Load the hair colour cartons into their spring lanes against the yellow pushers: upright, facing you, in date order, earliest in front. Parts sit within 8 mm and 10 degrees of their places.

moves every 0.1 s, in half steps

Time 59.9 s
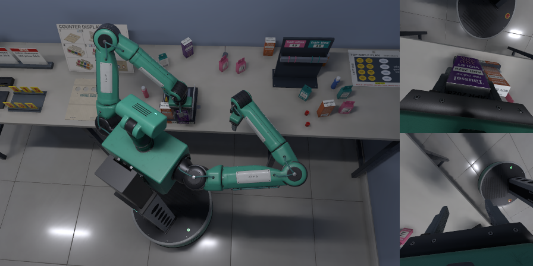C565 R528856423500600500443500418076e576818347 L458868446500600500400500509057e392755477

L500526547500500498500
L500508559
L501502561
L501500553
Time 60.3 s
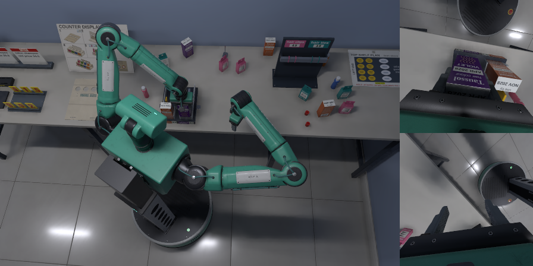C565 R528856423500600500443500418076e576818347 L459872456500600499400500509057e390759483

L501500536
L500500520
hold
hold
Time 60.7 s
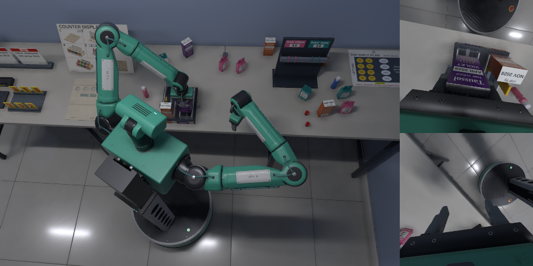C565 R528856423500600500442500418076e576818347 L459872461500600499400500509057e388761485

L498498500
hold
hold
R496498501
R494498503
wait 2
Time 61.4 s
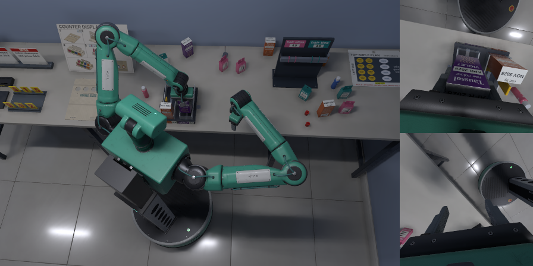C565 R528856424500600500443500418076e576818347 L459872461500600499400500508057e388761485

hold
R496498499 L496512501
L494528501
L494538501
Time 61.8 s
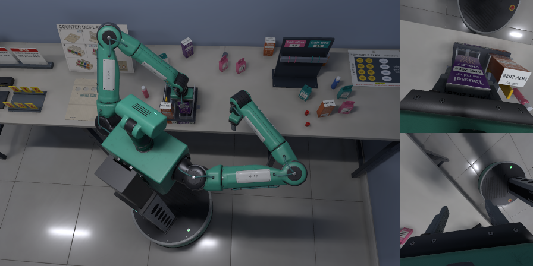C565 R527856424500600500443500418076e576818347 L459876461500600499400500509057e390762486

L496540501
L497544496
L497550494
L497548494
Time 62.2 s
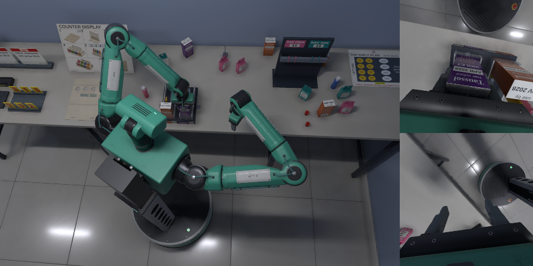C565 R527856424500600500443500418076e576818347 L459886461500600500400500509057e397764486

L497540494e532522510
L495522497e517518513
L495508497e506512509
Le503506504
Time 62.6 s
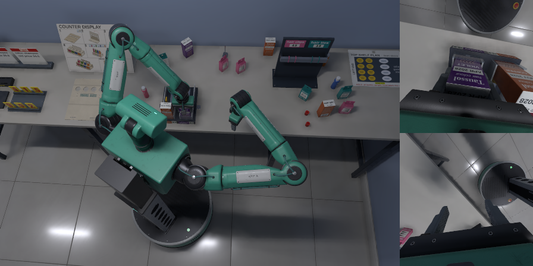C565 R528856424500600500443500418076e576818347 L459890460500600500400500509057e401766487

hold
hold
L498502498498500500519
hold
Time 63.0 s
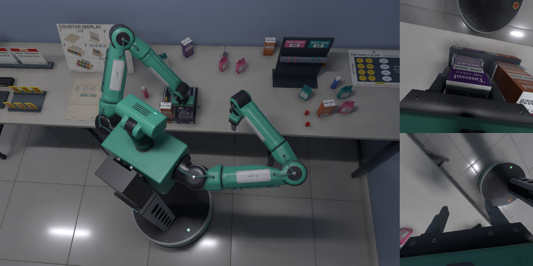C565 R527856424500600500443500418076e576818347 L459890460500600500400500509075e402766487

hold
hold
L497496496
L496492499
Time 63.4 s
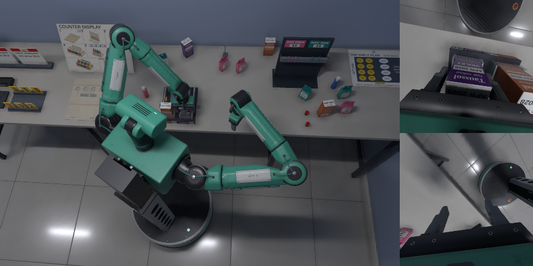C565 R527856424500600500443500418076e576818347 L459890460500600499400500509076e402767488

L496474501
L496452503
L498422502
L498402502500502500500
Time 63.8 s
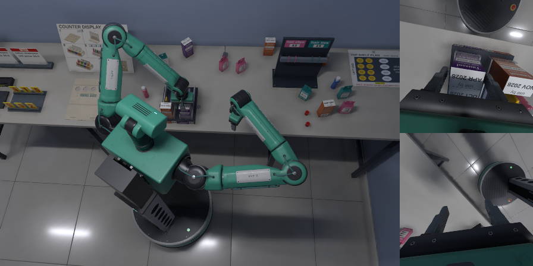C565 R528856424500600500443500418076e576818347 L459878461500600500400500509076e394764487

L498396513500510500500
L497412531500520500500
L499442561500538500500
L500470587500552500500
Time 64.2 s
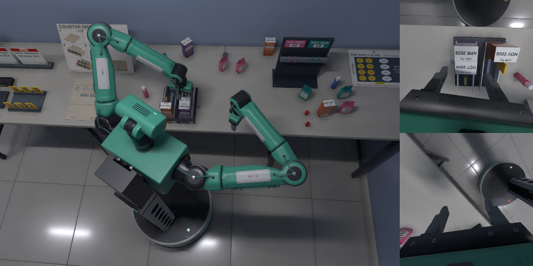C565 R527856423500600500442500418076e576818347 L459863469500600500404500528076e380763490

L499490606500564500500
L498498614500568500500
L498502614500572500500e472560548
L498500614500572500500e479554538
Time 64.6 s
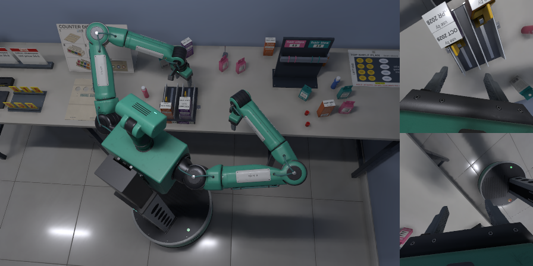C565 R527856424500600500443500418076e576818347 L459862493500600499429501570076e371776501

L500500612502572500500
L500502612502570500500
L500502612502570500500
L500502612500570500500
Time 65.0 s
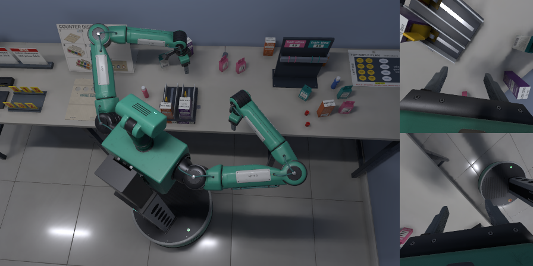C565 R527856424500600500443500418076e576818347 L460863516500600499471501596076e368787507

L500500614500572500500e512542522
L500500612500572500500e518538519
L502500609502572500500e524538518
L502500611502570498500e532540519
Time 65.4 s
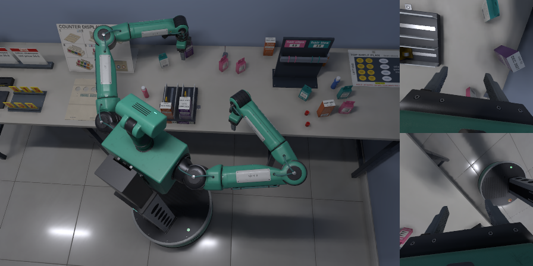C565 R527856424500600500443500418076e576818347 L460863540499600499522501598076e371795512

L502500613502572498500e540540517
L502500611502572500500e547540514
L502506609502570500500e555542512
L502514603502566500500e563544511
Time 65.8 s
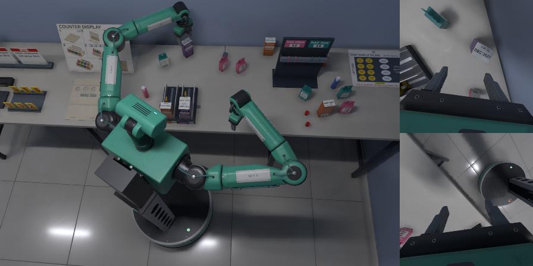C565 R527856424500600500443500418076e576818347 L460864564500600499566501575076e379803515

L501536583502554500500e559546510
L500556559502540500500
L499558531502522500500
L502546510
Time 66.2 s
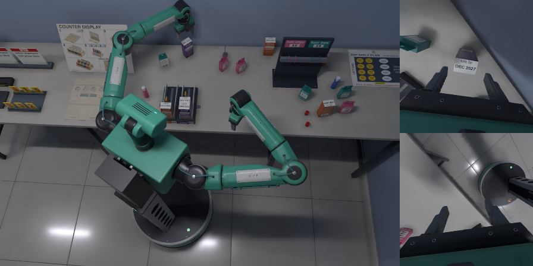C565 R527856424500600500443500418076e576818347 L461875575500600499582501557076e387812517

L500526500502502500500
hold
hold
hold
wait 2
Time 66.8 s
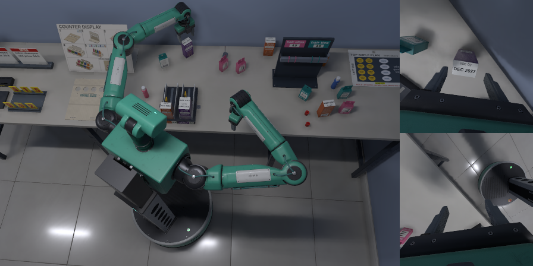C565 R527856424500600500442500418076e576818347 L461877575500600500582500557076e387814517

hold
L496498499
hold
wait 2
L497512496
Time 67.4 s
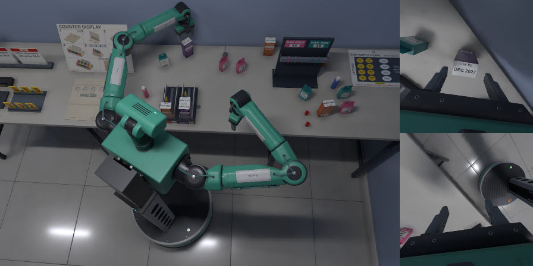C565 R527856424500600500443500418076e576818347 L461877575500600500582500557076e387814517

L497528494
L497550494500498498500
L497564496
L497570496500500500500
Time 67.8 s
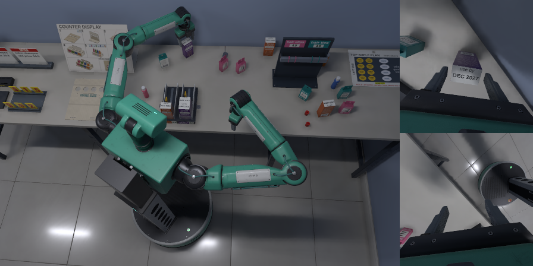C565 R527856424500600500443500418076e576818347 L460887574501600500582500558076e386818518

L497566496
L500550498
L498530498
L498512498
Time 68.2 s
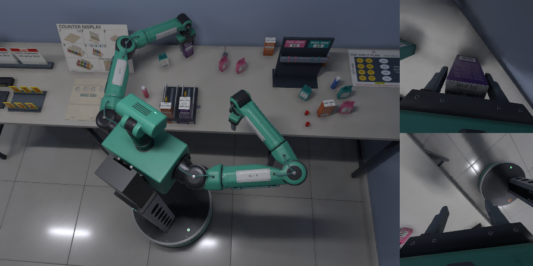C565 R527856424500600500443500418076e576818347 L460898574500600500582500557076e387824519

hold
L498498498
L500498498500500500478
hold
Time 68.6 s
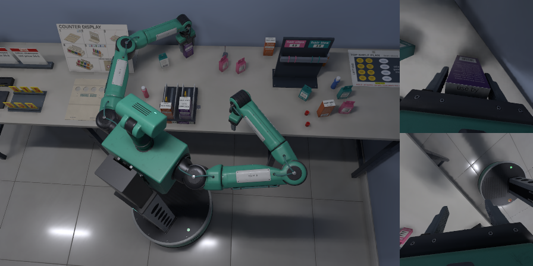C565 R527856424500600500443500418076e576818347 L460898574500600500582500557073e387824519

hold
hold
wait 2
L498474498
L498446498
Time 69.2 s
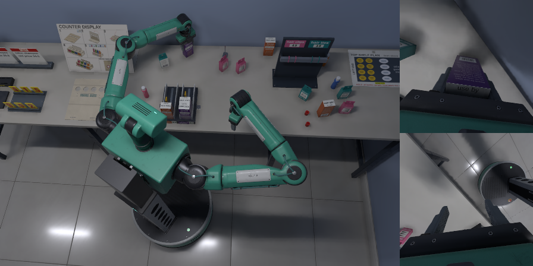C565 R527856424500600500443500418076e576818347 L460896575500600500582500557057e387824519

L498410498e501458492
L497390496e506448491
L500378498
L500382498
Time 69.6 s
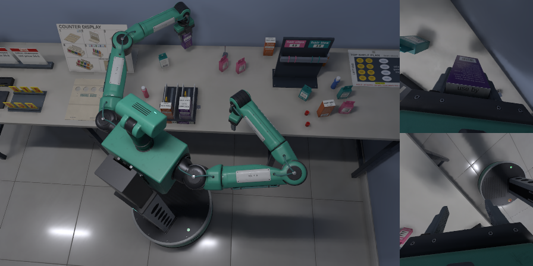C565 R527856424500600500443500418076e576818347 L460873574500600500582500557057e386813517

L500382498
L499384492
L498398476500502500500
L496416454500506500500
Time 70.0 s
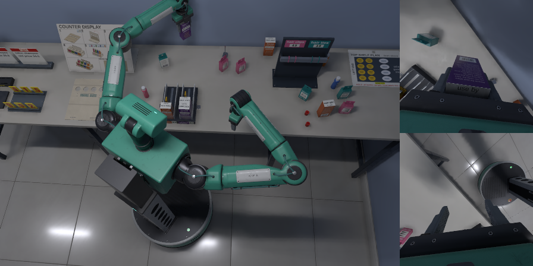C565 R527856424500600500443500418076e576818347 L460852571500600500583500556057e387804514

L494448424500512500500e461462489
L496474399500516500500e450466491
L495492385500518500500e446476494
L497496383500518500500e452482494
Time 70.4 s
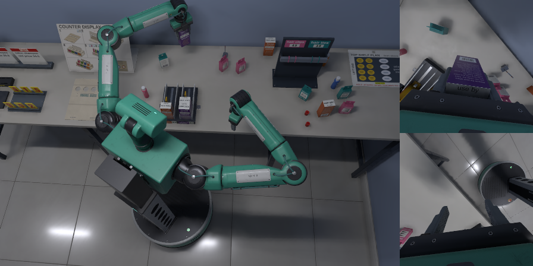C565 R527855424500600500442500418076e576818347 L460846551500600501589500547057e376796512

L497500383498518500500e460486493
L499500380498518500500e468490494
L498498378498518498500e474488492
L496498379498518498500e480486491
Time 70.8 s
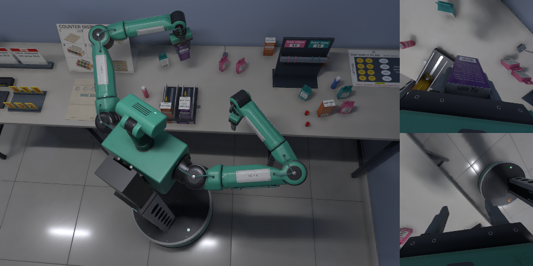C565 R527856424500600500442500418076e576818347 L459846527500600500594500535057e368793510

L495498381498518500500
L497500381500518500500
L499500380500518500500
L499500380498518500500e511482492
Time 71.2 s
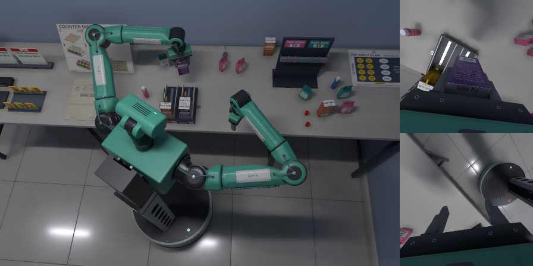C565 R527856424500600500443500418076e576818347 L459847503500600501597500522057e365790509

L498498378498518500500e517478491
L498498378498518500500e521478490
L497498381498518500500e526478489
L499498380498518498500e534476488
